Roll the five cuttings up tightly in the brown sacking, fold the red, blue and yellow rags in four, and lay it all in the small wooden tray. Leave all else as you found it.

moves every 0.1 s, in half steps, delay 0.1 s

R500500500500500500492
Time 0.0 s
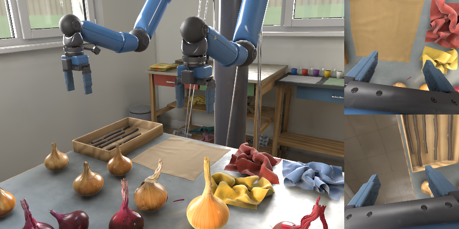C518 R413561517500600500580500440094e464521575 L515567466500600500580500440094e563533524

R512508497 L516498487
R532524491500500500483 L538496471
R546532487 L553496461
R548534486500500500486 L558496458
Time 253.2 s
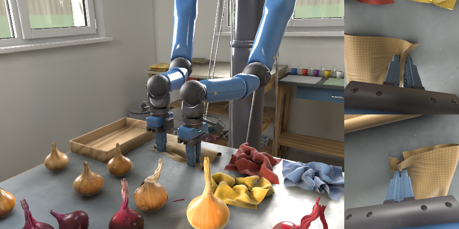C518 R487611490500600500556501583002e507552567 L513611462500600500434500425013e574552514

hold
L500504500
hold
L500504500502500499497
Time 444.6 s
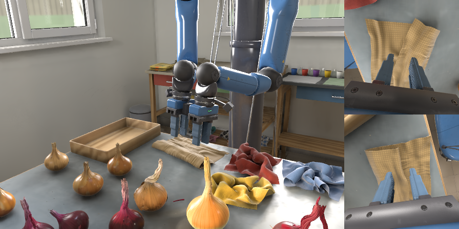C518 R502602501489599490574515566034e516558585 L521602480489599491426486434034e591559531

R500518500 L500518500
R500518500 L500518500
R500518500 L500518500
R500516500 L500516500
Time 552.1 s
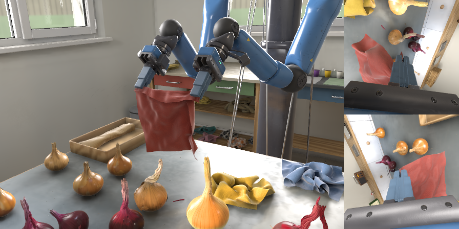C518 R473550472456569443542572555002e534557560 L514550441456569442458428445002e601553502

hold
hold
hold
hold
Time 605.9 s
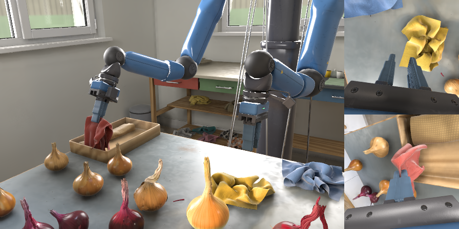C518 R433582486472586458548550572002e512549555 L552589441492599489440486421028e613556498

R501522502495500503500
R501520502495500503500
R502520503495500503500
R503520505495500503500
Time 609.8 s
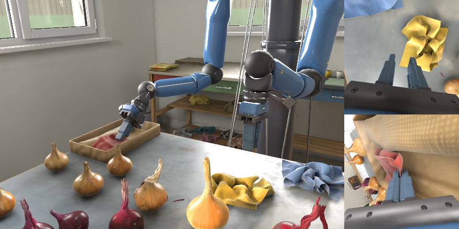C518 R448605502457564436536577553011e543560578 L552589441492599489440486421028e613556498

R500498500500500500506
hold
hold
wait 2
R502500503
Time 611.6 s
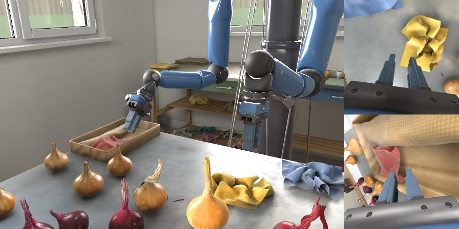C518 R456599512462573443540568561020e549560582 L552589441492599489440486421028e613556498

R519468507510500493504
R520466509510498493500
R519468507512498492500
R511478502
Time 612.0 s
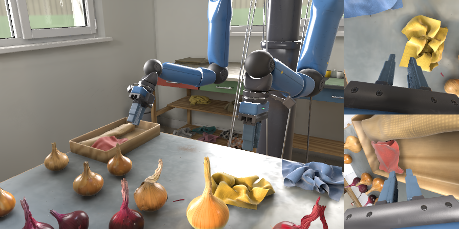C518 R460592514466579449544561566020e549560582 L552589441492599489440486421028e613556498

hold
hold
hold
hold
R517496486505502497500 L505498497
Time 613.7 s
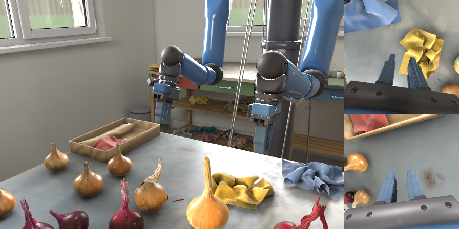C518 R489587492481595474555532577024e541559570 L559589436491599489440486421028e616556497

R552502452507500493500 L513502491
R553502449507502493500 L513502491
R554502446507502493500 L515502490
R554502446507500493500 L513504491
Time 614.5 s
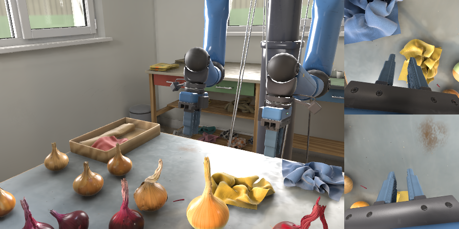C518 R513588469489599487559517579024e540555551 L565591433491599489440486421028e619557497

R546506454506500494500 L504504500
R543506456506502494500 L503504501
R539508458504500495500 L501506502
R538512459502500496500 L501506502
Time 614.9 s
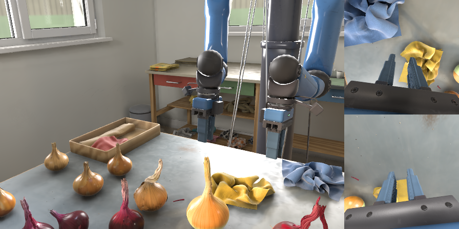C518 R523590458493599491560511579024e541550541 L566592432491599489440486421028e619557498

R537516462503500498500 L501504502
R536516463503500498500 L501504502
R536518463502500496500 L501506502
R534520464502500496500 L501506502
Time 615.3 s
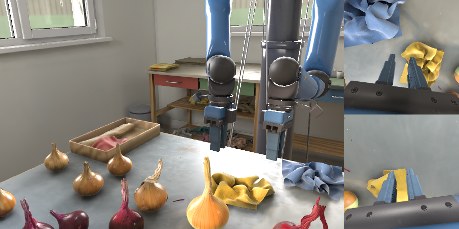C518 R531593450495600494560508579024e543546533 L566593433492599489440486421028e620557498

R529520467503500498500 L501504502
R519512481
L500500500
hold
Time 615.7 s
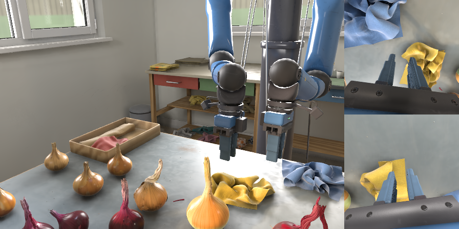C518 R537597444496600496560505580024e544541526 L566594433492599489440486421028e620557499

R498498501
hold
hold
R499500498
hold
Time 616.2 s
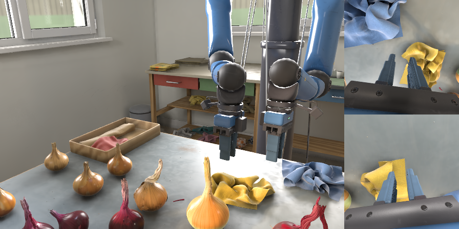C518 R537597444497600496560505580024e544542526 L566594433492599489440486421028e620557499

hold
hold
R502512499502502499500 L495508496503502498500
R505524497501504497500 L488518493507502496500
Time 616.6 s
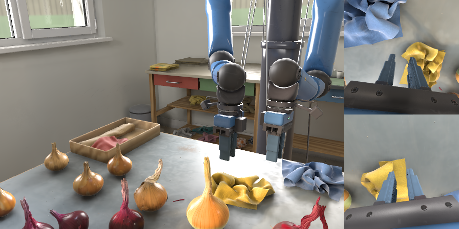C518 R536597444497600496561505579024e544541526 L566594433492599489440486421028e620557499

R505528497501506497500 L486522493506502494500
R504526500503506498500 L488522493506504494503
R504524500503506498500 L490520495508504495500
R503520498503506498500 L492518495508504495500
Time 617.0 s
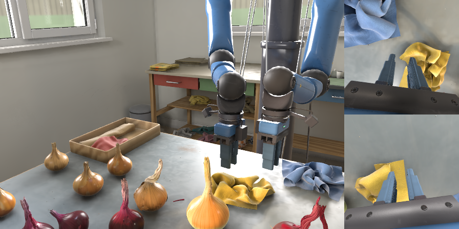C518 R538603443498600498564502577024e544540524 L563599431496600495438493422028e617556495

R503518498502506499500 L495520496506504494500
R502516499502504499500 L495520496506502494500
R499516498501502497500 L496520498
R496512498 L497520499
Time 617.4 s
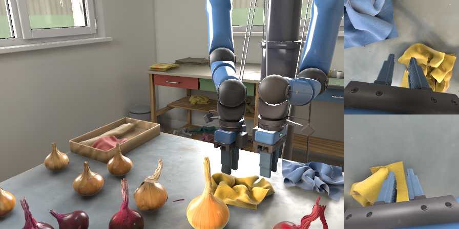C518 R538608443500600500567500574024e544538522 L562604430500600500436500423031e613554491

R498510497 L499520498
R498508497 L499518498
R497504495 L500514500
R496502493 L500512500
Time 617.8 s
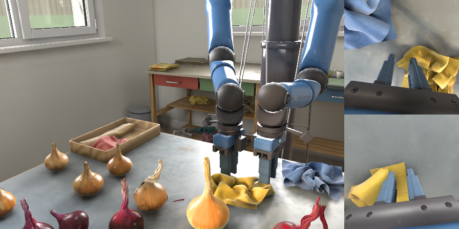C518 R537610442500600500567500574024e543537521 L562608430500600500436500423031e613554491

R497500495 L500510500
R495500496 L500510500
R498504497 L500508500
R500508500 L500506500
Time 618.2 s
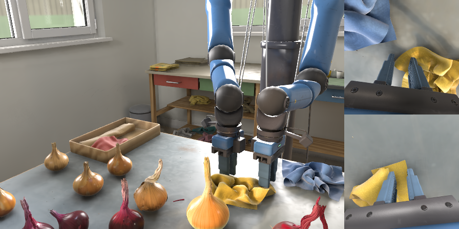C518 R536610441500600500567500574024e543536519 L562611430500600500436500423031e613554491

R501508502 L500506500
R500506500
L500502500
hold
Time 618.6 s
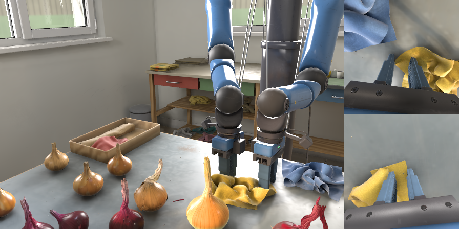C518 R536611441500600500567500574024e543535519 L562611430500600500436500423031e613554491

L500502500
R501506502500500500494 L500502500500500500494
hold
L501502502
hold
R501506502502500499497 L500502500502502499497
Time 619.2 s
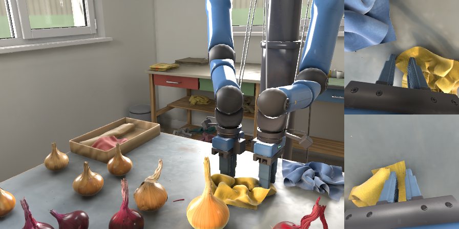C518 R536611441500600499567500574019e543535519 L562611430500600499436499423025e613554491

hold
L500502500500500500500
R499506503500500500500
R501506502500500500496 L500502500500500500494
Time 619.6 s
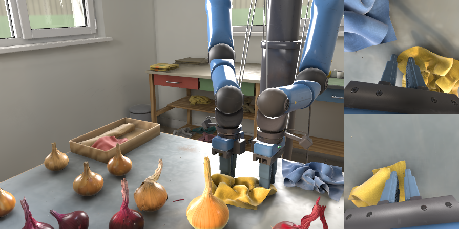C518 R536611441500600500567500574016e543535518 L562611430500600500435500424022e613554491

hold
L500502500500500500497
hold
hold
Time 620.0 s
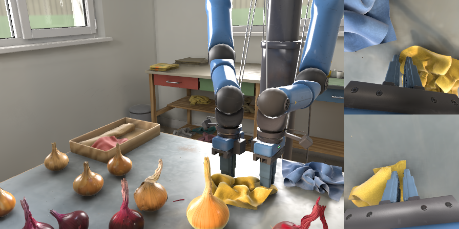C518 R536611441500600500567500574012e543535518 L562611430500600499435499424014e613554491

hold
R501504502500500500496 L501502502502500499495
R502504503
R502502503502500499496 L501500502500500500497
R501502502502500499497
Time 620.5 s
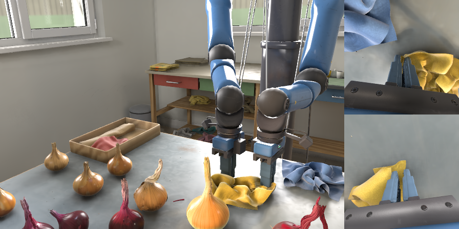C518 R537611441500600500567501574007e543535519 L562611430500600500435500424008e613554491

L500500500500500500497
hold
hold
L500500500500500500504
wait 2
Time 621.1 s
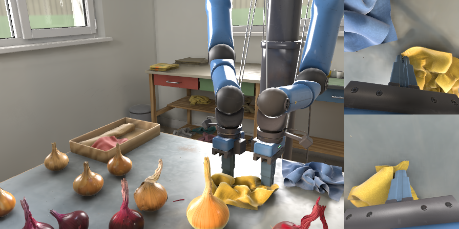C518 R537611441500600500567500574000e543535518 L562611430500600500435500424002e614554491

hold
hold
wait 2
R500504504
R500504507
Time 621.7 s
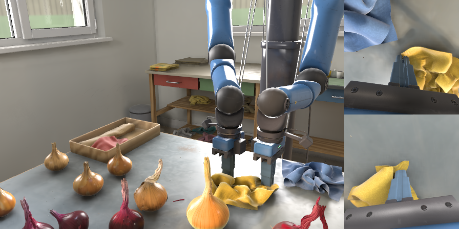C518 R537611441500600500567500574000e543535518 L562611430500600500435500424002e614554491

R498506511
R498506516500498500500
R497506521500496500500
R497506525
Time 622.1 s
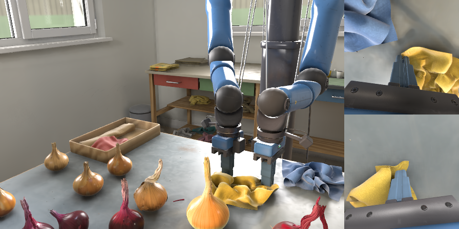C518 R536611443500600500566500575000e543537521 L562611430500600500435500424002e614554491

R498506530502496499500
R497506533
R497506535500496500500
R497506535
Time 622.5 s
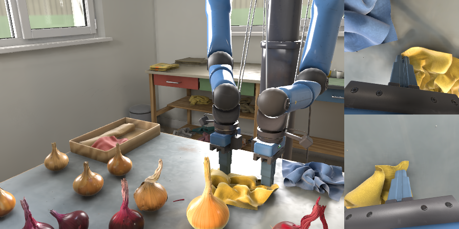C518 R536611449500600500564500577000e543542527 L562611430500600500435500424002e614554491

R498506534502498499500
R497506533503496501500
R498506530
R497504525500498500500
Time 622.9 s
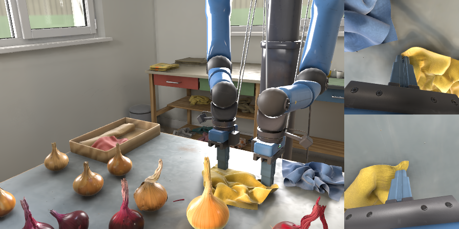C518 R535611456500600500562500578000e544547534 L562611430500600500435500424002e614554491

R498504523502496499500
R498504516502496499507
R499498510
R500490507500500500510
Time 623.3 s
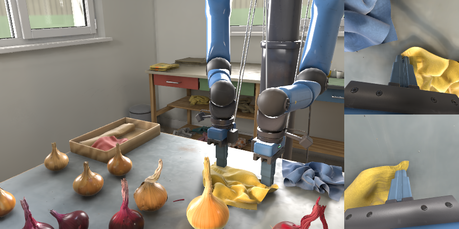C518 R535611459500600500560500580000e544549538 L562611430500600500435500424002e614554491

R499482506
R498480504500500500515
R499484503
R498490501500500500506
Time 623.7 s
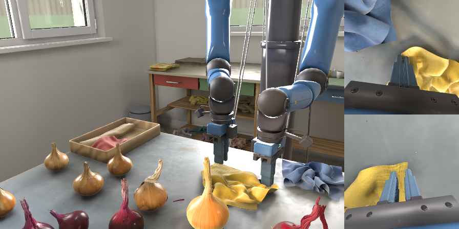C518 R535608460500600500561500580017e544550540 L562611430500600500435500424002e614554491

R498494501
R497494502500500500507
R498496504
R498496504
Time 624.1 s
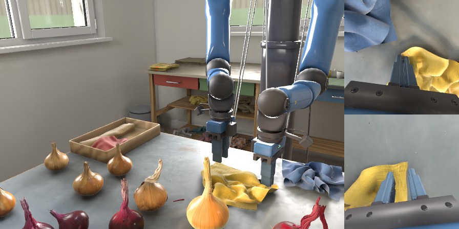C518 R534606461500600500561500580030e543550540 L562611430500600500435500424002e614554491

hold
hold
hold
R493508497500504500500
R488516493500508500500
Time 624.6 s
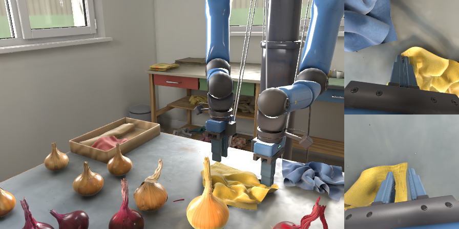C518 R534606461500600500561500580030e543550540 L562611430500600500435500424002e614554491

R488518493500508500500
R492516495500508500500
R496512498
R499510498
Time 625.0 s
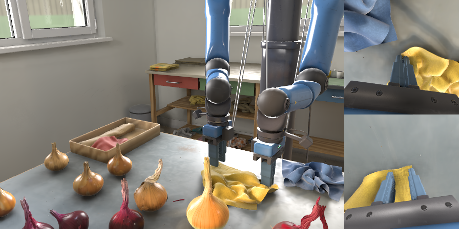C518 R532610460500600500565500576030e543550539 L562611430500600500435500424002e614554491

R500510500
R500508500
hold
hold
